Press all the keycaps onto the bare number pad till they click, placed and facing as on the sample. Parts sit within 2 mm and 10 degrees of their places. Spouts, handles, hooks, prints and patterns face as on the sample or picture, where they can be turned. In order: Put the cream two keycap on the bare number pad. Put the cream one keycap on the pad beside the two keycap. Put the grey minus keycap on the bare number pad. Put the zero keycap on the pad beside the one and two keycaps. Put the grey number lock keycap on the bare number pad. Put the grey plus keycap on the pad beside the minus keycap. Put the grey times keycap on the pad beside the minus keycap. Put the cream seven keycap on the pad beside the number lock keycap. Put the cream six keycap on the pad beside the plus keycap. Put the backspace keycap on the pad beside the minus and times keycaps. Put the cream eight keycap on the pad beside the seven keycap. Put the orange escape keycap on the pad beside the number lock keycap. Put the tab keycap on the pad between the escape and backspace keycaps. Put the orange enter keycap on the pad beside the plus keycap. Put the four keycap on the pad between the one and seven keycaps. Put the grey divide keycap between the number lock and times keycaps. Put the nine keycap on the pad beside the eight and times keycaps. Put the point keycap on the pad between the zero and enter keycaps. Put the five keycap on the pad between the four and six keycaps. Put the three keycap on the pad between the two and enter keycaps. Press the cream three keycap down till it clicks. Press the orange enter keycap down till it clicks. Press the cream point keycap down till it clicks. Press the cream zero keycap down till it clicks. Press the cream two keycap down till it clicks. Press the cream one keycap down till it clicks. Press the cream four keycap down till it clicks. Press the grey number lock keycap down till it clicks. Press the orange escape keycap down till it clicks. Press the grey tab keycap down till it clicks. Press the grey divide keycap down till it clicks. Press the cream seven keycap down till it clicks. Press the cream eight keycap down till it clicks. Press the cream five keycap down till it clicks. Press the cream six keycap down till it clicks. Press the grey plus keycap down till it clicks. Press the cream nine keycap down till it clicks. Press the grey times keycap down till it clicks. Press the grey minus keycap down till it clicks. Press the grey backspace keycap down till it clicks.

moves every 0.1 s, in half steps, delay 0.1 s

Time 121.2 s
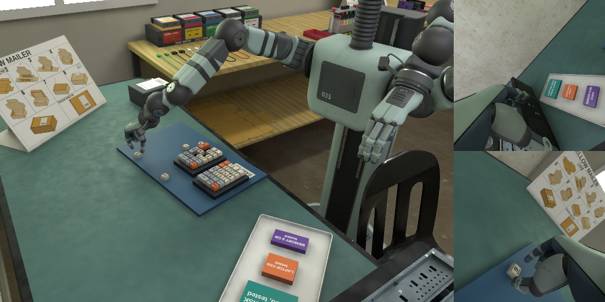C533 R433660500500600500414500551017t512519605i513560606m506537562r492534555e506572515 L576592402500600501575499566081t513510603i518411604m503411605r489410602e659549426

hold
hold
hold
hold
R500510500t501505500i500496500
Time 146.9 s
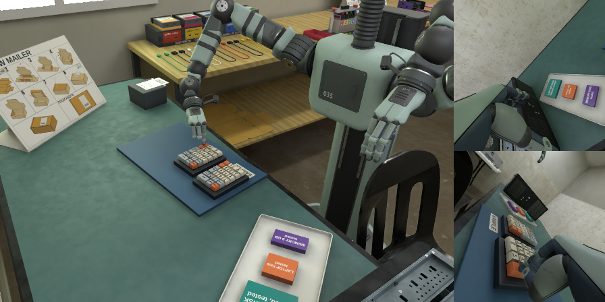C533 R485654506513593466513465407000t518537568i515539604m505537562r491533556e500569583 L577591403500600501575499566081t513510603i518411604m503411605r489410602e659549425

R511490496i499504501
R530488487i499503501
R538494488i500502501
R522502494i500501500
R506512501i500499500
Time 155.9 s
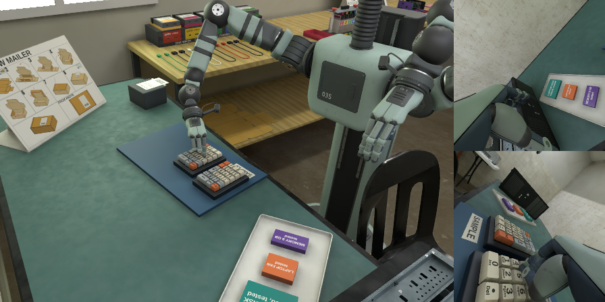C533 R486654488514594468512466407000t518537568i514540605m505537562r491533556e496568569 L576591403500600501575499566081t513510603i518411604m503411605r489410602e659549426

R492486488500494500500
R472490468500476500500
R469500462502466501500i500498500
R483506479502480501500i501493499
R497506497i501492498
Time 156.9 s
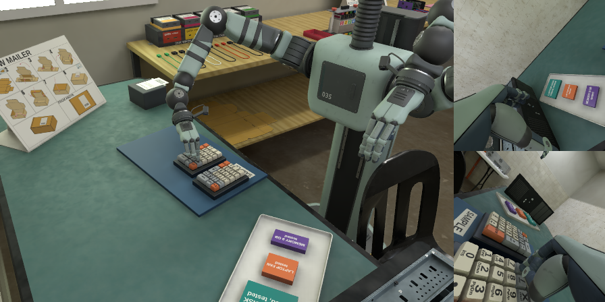C533 R482654482515594468517466407000t518537568i514541605m505537562r491533556e494570563 L576591403500600501575499566081t513510603i518411604m503411605r489410602e659549426

R501528507
R500534509
R500538509
R500538509
R500528509
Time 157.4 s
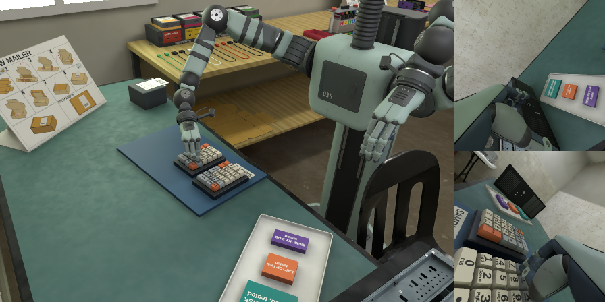C533 R482655481513593465512464408000t518537568i514540604m505537562r491533556e494572564 L576591403500600501575499566081t513510603i518411604m503411605r489410602e659549425

R499504506
R496488500507502499500
R483486488
R479490482i500501500
R488502488
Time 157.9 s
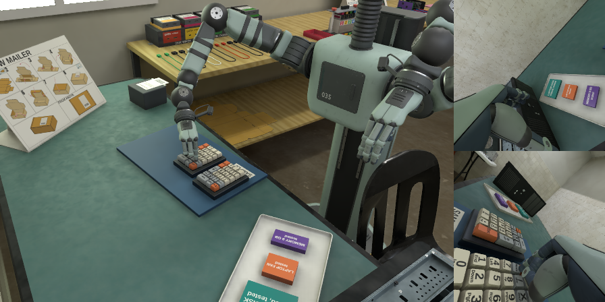C533 R479653480514594468511467406000t518537568i515539604m505537562r491533556e494570562 L575591402500600501575499566081t513510603i518411604m503411605r489410602e659549426

R496510498
R501520503
R502526505
R501534507i500502501
R502538505
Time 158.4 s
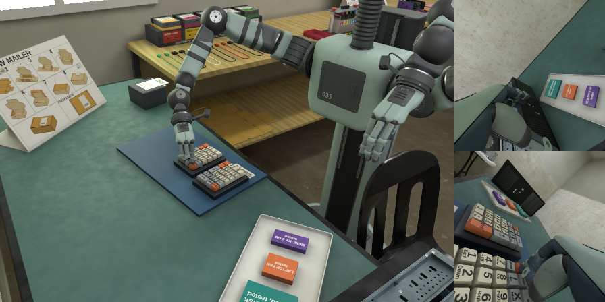C533 R478654479513593466511465407000t518537568i515538604m505537562r491533556e493572561 L576591403500600501575499566081t513510603i518411604m503411605r489410602e659549425

R501540507
R501530507i499503501
R502506505
R497490507i499503501
R485488520i499503501
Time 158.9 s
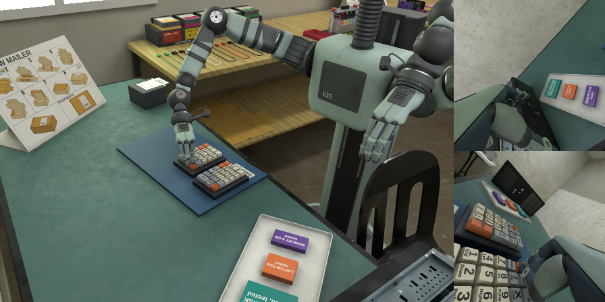C533 R478654479514594468511466406000t518537568i514540604m505537562r491533556e494571561 L576592402500600501575499566081t513510603i518411604m503411605r489410602e659549425

R482492527i500502500
R489500519i500499500
R499510506
R502522501
R501528503i500499500
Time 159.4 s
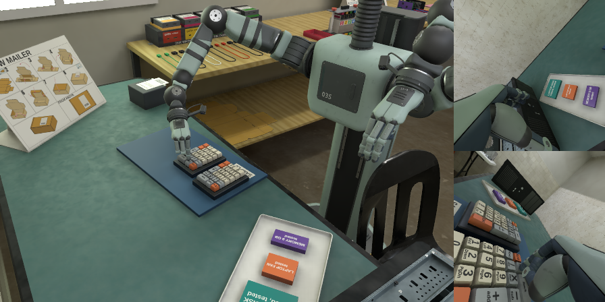C533 R475654483513594468511466407000t518537568i514540604m505537562r491533556e494572563 L576591403500600501575499566081t513510603i518411604m503411605r489410602e659549426

R501536507
R501540507i500501500
R501540507
R502530505i500502501
R502506505
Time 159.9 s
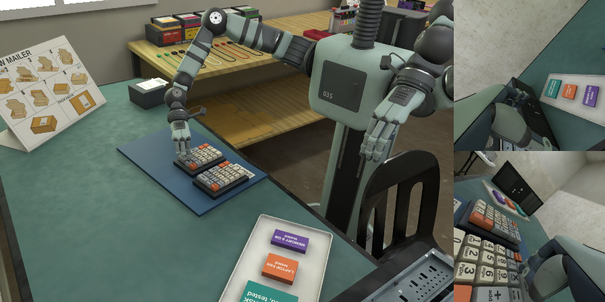C533 R475654483512593466511464407000t518537568i515539604m505537562r491533556e493573563 L576591403500600501575499566081t513510603i518411604m503411605r489410602e659549425

R508490508
R521488516
R529492524e507488525
R520500515i500499500
R507510505
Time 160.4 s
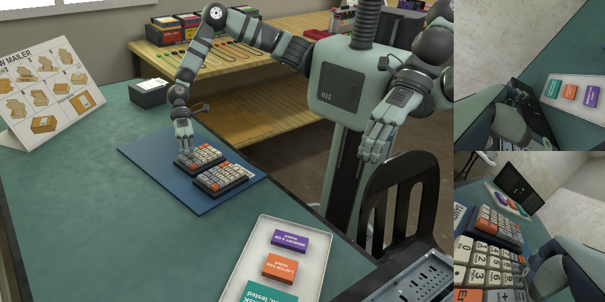C533 R478653486513594468511467406000t518537568i515541605m505537562r491533556e495570567 L576591403500600501575499566081t513510603i518411604m503411605r489410602e659549426

R501522503
R498528504
R499538506
R499542508
R499542508i499502501
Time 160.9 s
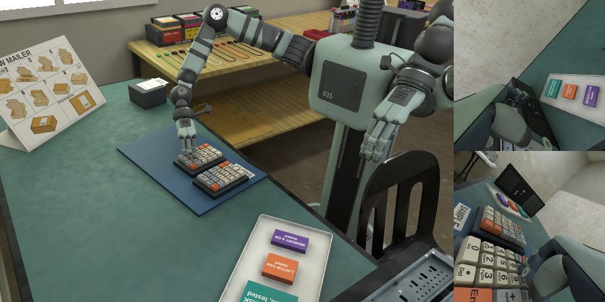C533 R479654486512593466512464407000t518537568i515539604m505537562r491533556e494572567 L577591403500600501575499566081t513510603i518411604m503411605r489410602e659549425

R499532506
R498508504
R497490501i499503501
R500488500
R504490502i500501500
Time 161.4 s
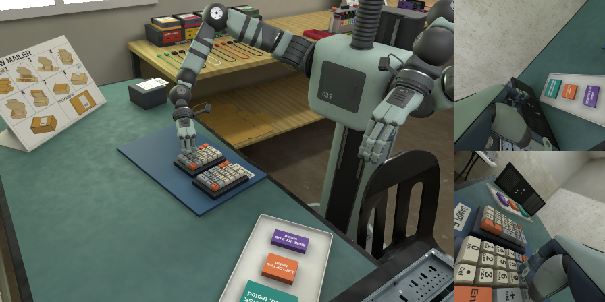C533 R478654486513594468511467406000t518537568i514541605m505537562r491533556e495570567 L575592402501600501575499566081t513510603i518411604m503411605r489410602e659549425

Ri500499500
hold
Ri500499500
R502500501
R524498500
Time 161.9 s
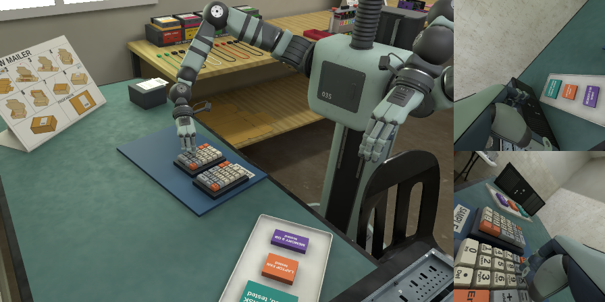C533 R478653486513594468511467406000t518537568i514541605m505537562r491533556e495569567 L576591403500600501575499566081t513510603i518411604m503411605r489410602e659549426

R548498499
R542502499
R517508501
R502518501
R499526502
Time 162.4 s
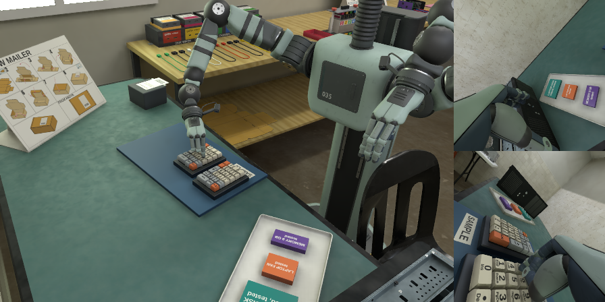C533 R486654486513594468511467406000t518537568i514540605m505537562r491533556e496568567 L576591403500600501575499566081t513510603i518411604m503411605r489410602e659549425

R499536506
R500544509
R500546509i500502501
R501544507
R500522504i500503501
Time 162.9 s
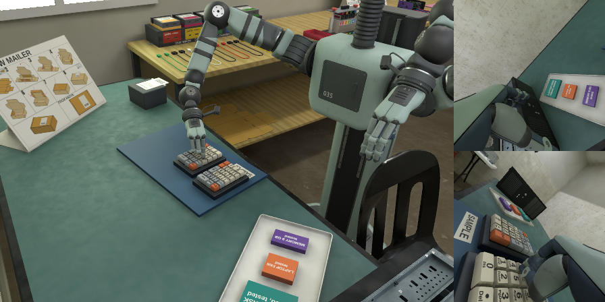C533 R486654486512593465511464408000t518537568i515539604m505537562r491533556e495570567 L576591403500600501575499566081t513510603i518411604m503411605r489410602e659549425

R498496504
R491488511i499502501
R481490524i499501500
R485496524i500499500
R495504511
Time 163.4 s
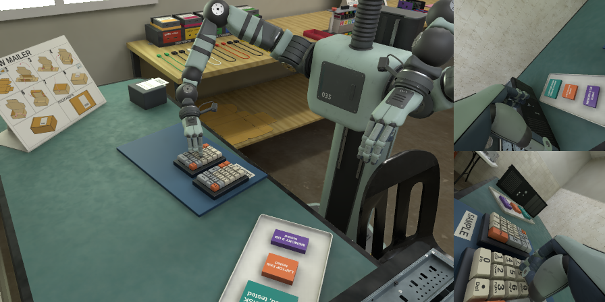C533 R482653489513594468511467406000t518537568i514541605m505537562r491533556e496568570 L575591402500600501575499566081t513510603i518411604m503411605r489410602e659549426

R501516503
R502524501
R502534505
R501540507
R500542509
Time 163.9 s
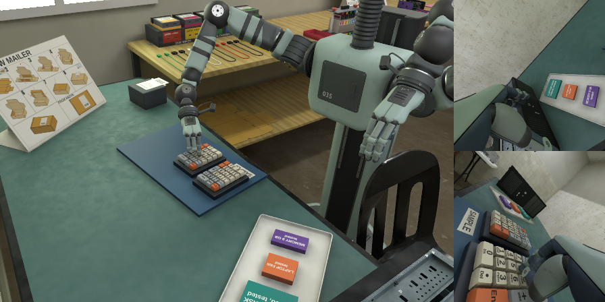C533 R482654489512593466511465407000t518537568i515539604m505537562r491533556e495570569 L576591403500600501575499566081t513510603i518411604m503411605r489410602e659549425

R501540507i499502501
R500520504i499502501
R500496504e506490507
R513488510i500502500
R528490521i500501500
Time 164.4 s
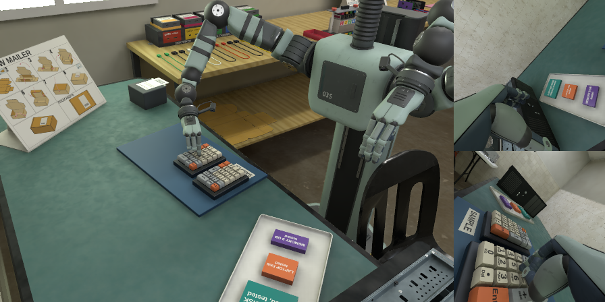C533 R482654490513594468511467406000t518537568i514541605m505537562r491533556e497568571 L575592402500600501575499566081t513510603i518411604m503411605r489410602e659549425

R525498522i500499500
R511504509i500497499
R504516502i500498499
R499526502i500499500
R499534506i500502501
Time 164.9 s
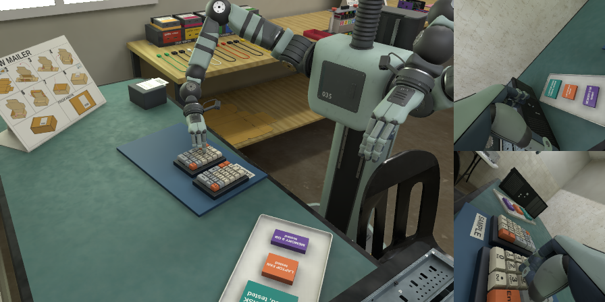C533 R486654492513594467511466407000t518537568i515538604m505537562r491533556e497568573 L576591403500600501575499566081t513510603i518411604m503411605r489410602e659549425

R500542509
R500542509
R500540509i499503501
R500520504i499503501
R498496504
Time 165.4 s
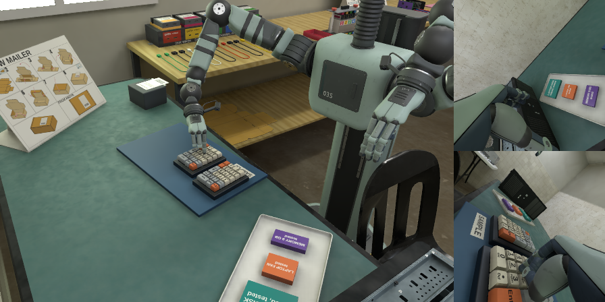C533 R486654493513593466511465407000t518537568i515539604m505537562r491533556e497568573 L576591403500600501575499566081t513510603i518411604m503411605r489410602e659549425

R489490510
R481490524
R485498524i500499500
R495504511
R501516503
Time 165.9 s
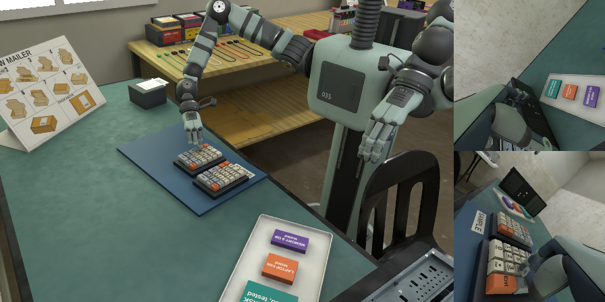C533 R483654497513594468511467406000t518537568i514541605m505537562r491533556e498568575 L576591403500600501575499566081t513510603i518411604m503411605r489410602e659549426

R502524501
R502534505
R501540507
R500542509
R500540509i500502501
